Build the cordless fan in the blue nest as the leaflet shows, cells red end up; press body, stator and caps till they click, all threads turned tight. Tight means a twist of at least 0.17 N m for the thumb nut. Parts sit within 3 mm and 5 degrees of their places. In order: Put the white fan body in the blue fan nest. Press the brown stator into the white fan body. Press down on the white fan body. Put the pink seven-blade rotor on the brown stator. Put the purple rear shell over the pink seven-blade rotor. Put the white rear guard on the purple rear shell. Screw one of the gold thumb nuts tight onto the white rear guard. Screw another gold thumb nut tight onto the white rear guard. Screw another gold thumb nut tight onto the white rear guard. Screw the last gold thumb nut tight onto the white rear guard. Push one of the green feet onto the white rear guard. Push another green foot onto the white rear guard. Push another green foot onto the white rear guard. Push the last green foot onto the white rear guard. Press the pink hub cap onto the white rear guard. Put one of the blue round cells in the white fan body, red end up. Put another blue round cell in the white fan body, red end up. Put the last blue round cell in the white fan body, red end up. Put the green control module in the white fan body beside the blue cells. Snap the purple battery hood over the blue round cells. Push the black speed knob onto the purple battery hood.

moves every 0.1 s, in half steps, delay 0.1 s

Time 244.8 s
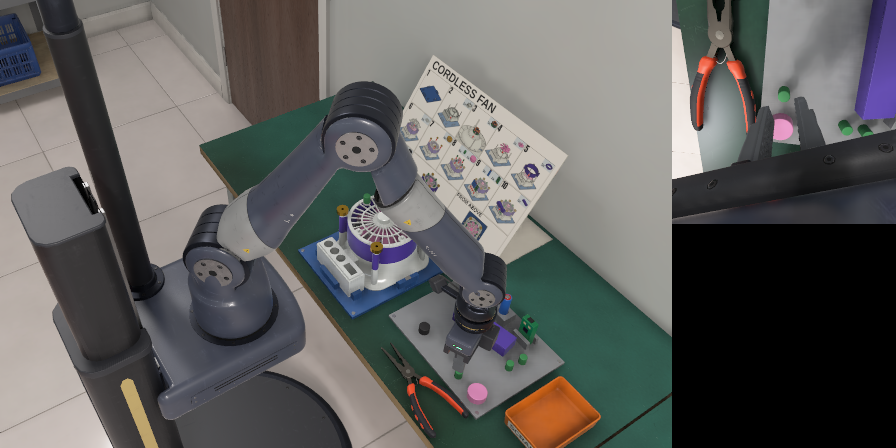C546 R562771420500600500554500584025e511645431

hold
hold
R497498501
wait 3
R499516502
R497532501
R497538501
R498536499
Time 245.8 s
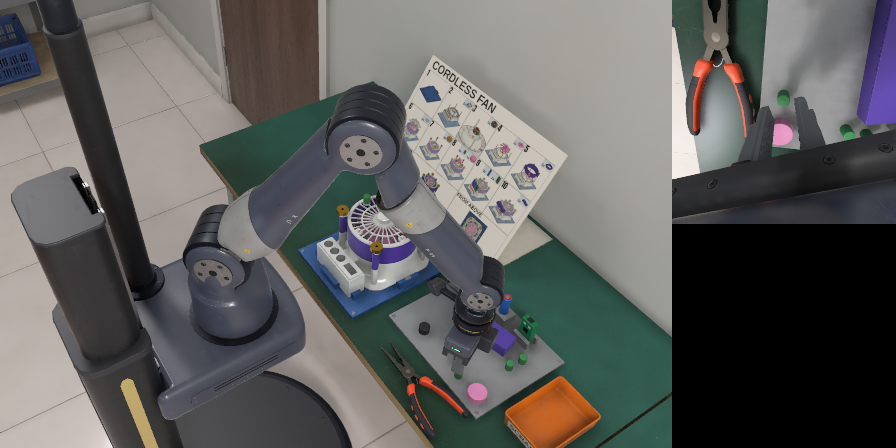C546 R561775420500600500554500584025e515647430

R498530499
R498526499
R497516501
hold
hold
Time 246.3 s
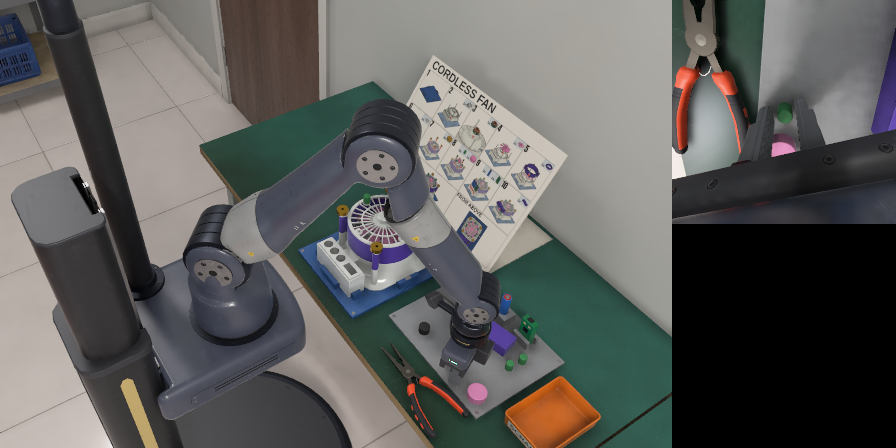C546 R561782420500600500554500584025e518651429

R500498500501500498475
hold
R498498499500500500500
hold
hold
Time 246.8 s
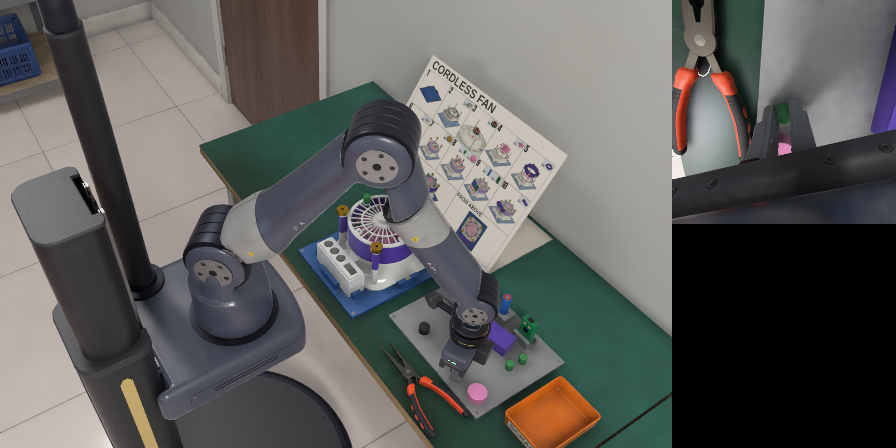C546 R561782420501600500554499584013e518651429

hold
R500488500
R499474502
R497456512
R493444529
R487442556
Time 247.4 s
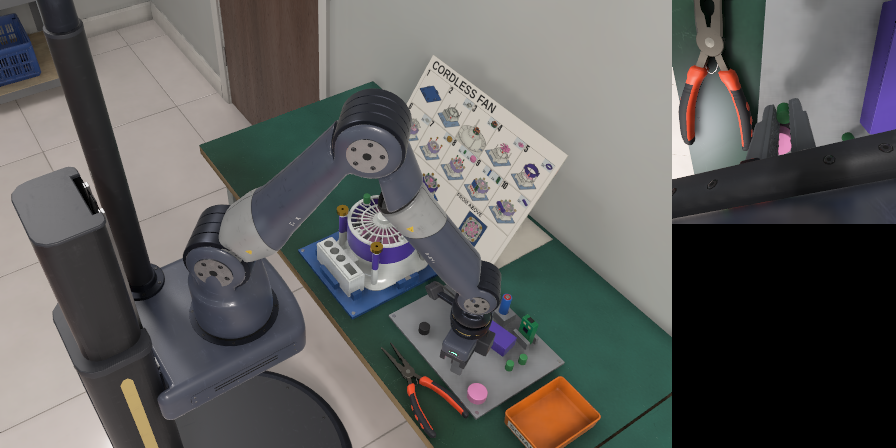C546 R561773423501600500554499584013e512645432

R480448582
R476454596
R476458599
R477458602
R475460601
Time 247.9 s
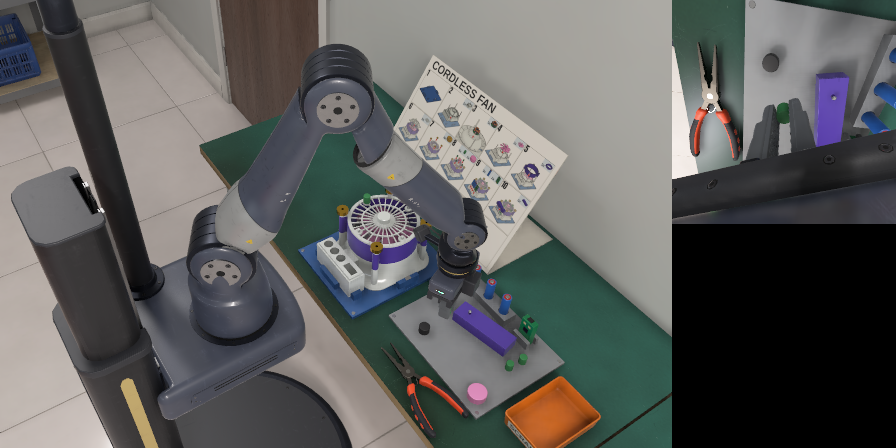C546 R555760448501600500554500584013e500637445

R478460600
R478460600
R478460600
R477462602
R477466602
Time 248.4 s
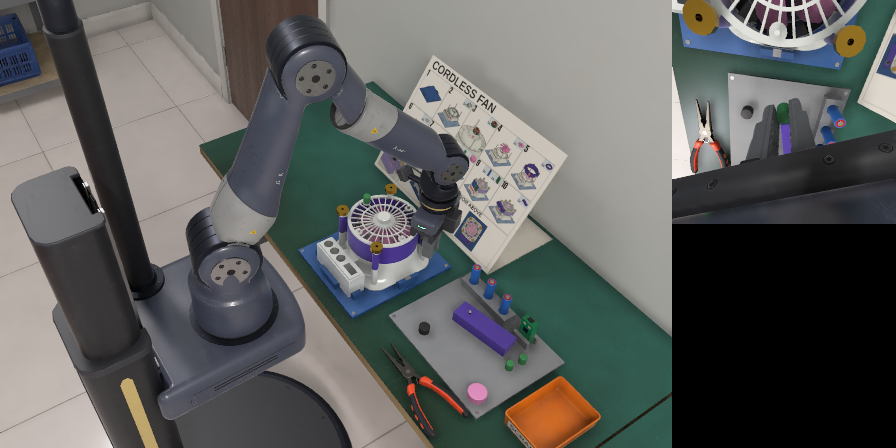C546 R549750476501600500554500584013e490633455

R477472605
R477482602
R478492596
R484500576
R489508550
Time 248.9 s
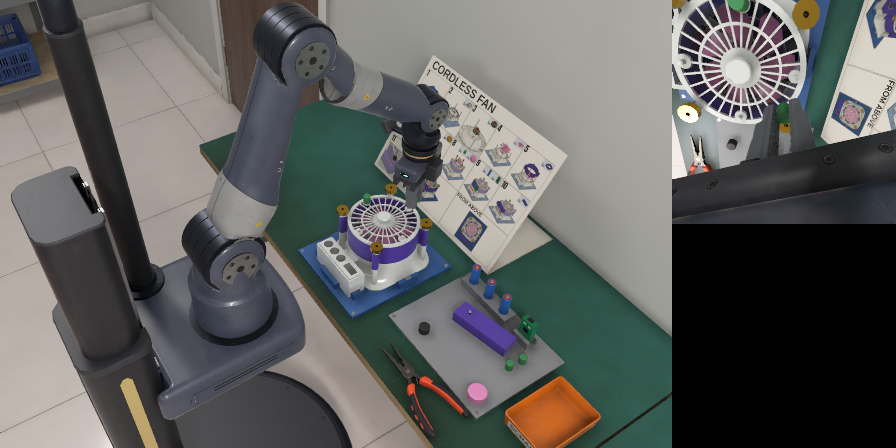C546 R543745502501600500554499584013e488634464

R494508524
R498502506500500500500
hold
hold
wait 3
R501500496
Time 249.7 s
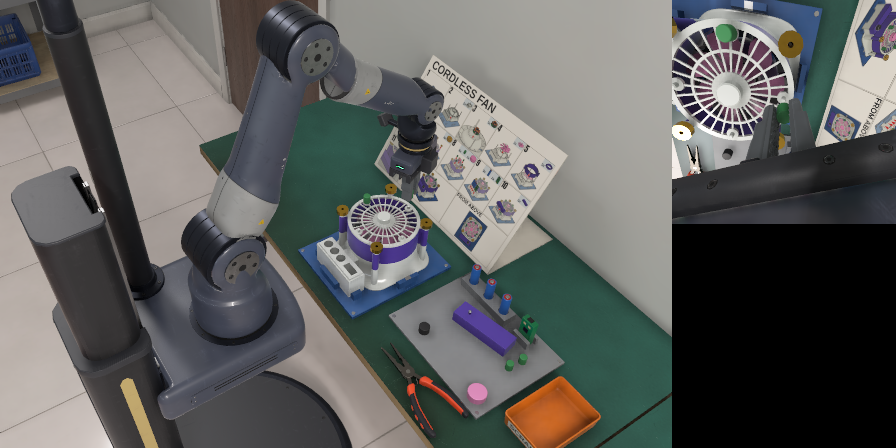C546 R542746506501600500554499584013e489635466

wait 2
R500498500
hold
R498508499
R499524497
R499530497
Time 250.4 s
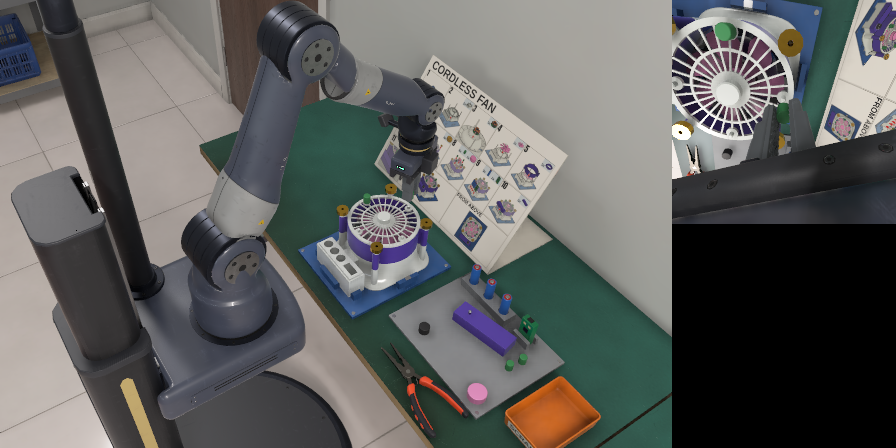C546 R542748505501600500554499584013e490636467

R499528497
R499524497
R499522497
R499516497
R499512497
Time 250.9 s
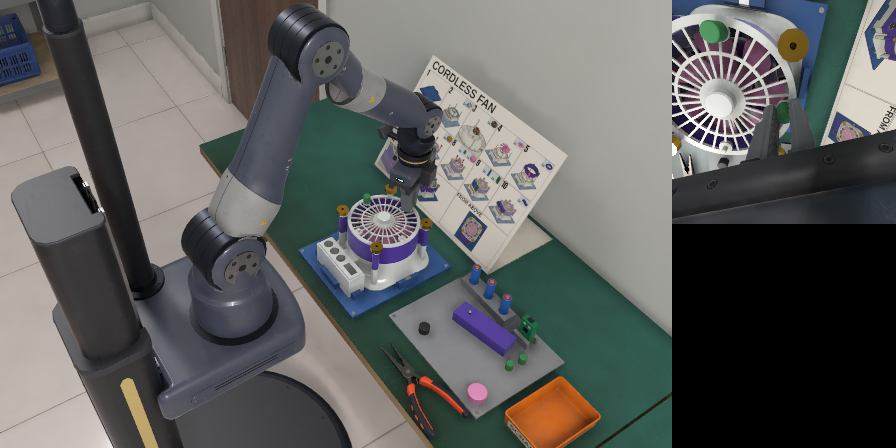C546 R542754505501600501554499584013e493637469

hold
hold
R499504497
R499496497
R499494497
hold
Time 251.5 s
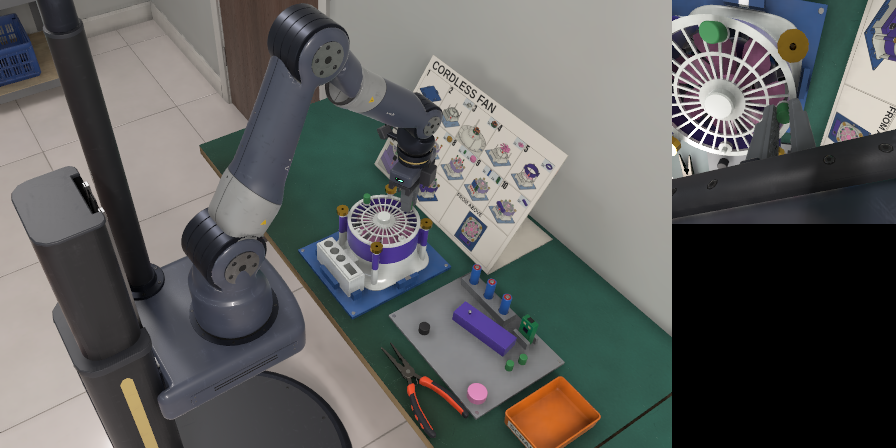C546 R542754505501600501554499584013e492637469

hold
R499496497500500500510
R499498497500500500506
hold
hold
R500500500
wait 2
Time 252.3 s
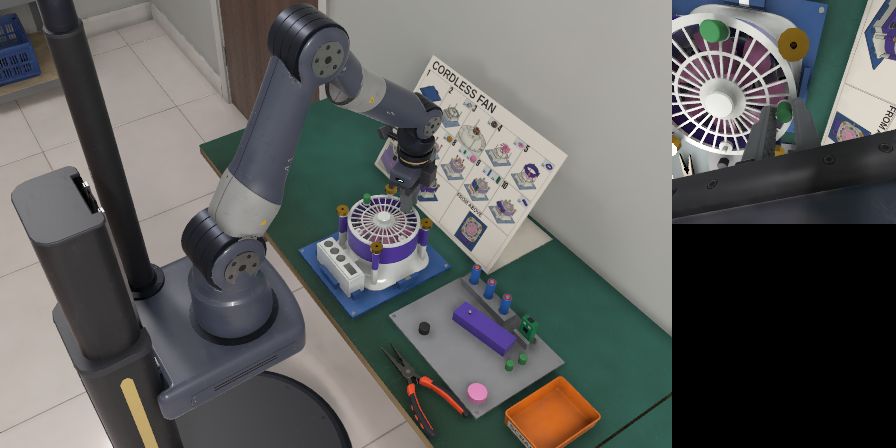C546 R542754505501600500554499584019e493637469

hold
R498486499
R500470496500498500505
R509460482500496500500
R520460465500492500500
R537476443500484500500
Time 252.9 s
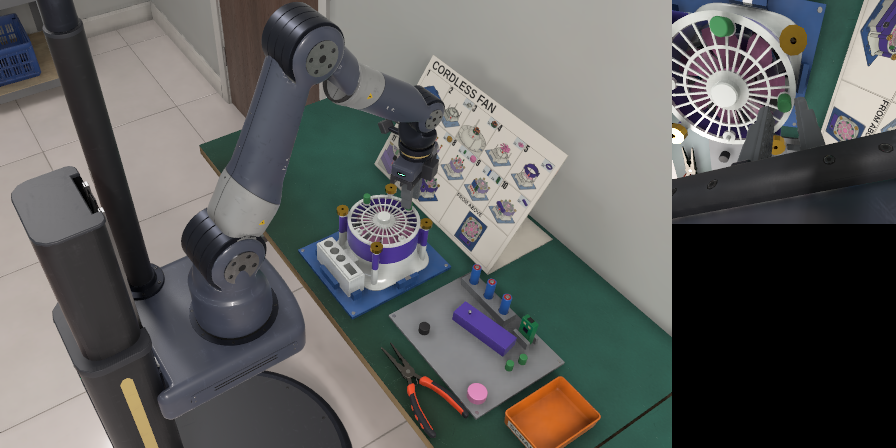C546 R544748503501600500552499585024e490635465

R550496423500478500500
R557508413500478500500
R557512413500480500500
R557516413500476500500
R556518414498470499500
